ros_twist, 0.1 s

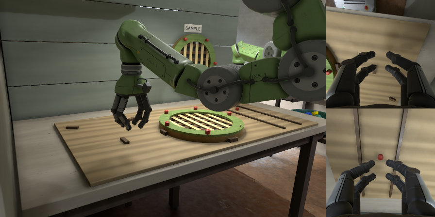R 628 -444 76, -1 0 -100, 0 100 0, 24, tips 18 -20 147, 18 20 147, -18 20 146, -18 -20 146. L 447 294 112, 0 0 -100, 0 100 0, 24, tips 19 20 146, 18 -20 147, -18 -20 146, -18 20 147. Base. Camera -186 650 350, 77 -58 -25, -59 -80 3

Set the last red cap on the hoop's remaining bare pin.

right_twist: {linear: {x: -0.003, y: -0.001, z: -0.064}, angular: {x: 0.00, y: 0.00, z: 0.00}}
right_gripper: {position: 0.024}
right_thumb: {thumb_x: 0.000, thumb_y: 0.000, thumb_z: 0.000}
right_index: {index_x: 0.000, index_y: 0.000, index_z: 0.000}
right_middle: {middle_x: 0.000, middle_y: 0.000, middle_z: 0.000}
right_ring: {ring_x: 0.000, ring_y: 0.000, ring_z: 0.000}
left_twist: {linear: {x: 0.000, y: 0.000, z: 0.000}, angular: {x: 0.00, y: 0.00, z: 0.00}}
left_gripper: {position: 0.024}
left_thumb: {thumb_x: 0.000, thumb_y: 0.000, thumb_z: 0.000}
left_index: {index_x: 0.000, index_y: 0.000, index_z: 0.000}
left_middle: {middle_x: 0.000, middle_y: 0.000, middle_z: 0.000}
left_ring: {ring_x: 0.000, ring_y: 0.000, ring_z: 0.000}
cmd_vel: {linear: {x: 0.000, y: 0.000}, angular: {z: 0.00}}
